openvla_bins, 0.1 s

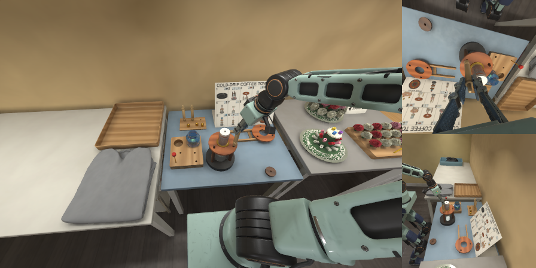R 168 -21 630, -17 38 91, -85 41 -33, 19. Base. Camera 762, 0 -65 -76

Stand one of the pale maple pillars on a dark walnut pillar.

128 129 129 128 128 128 24 128 128 128
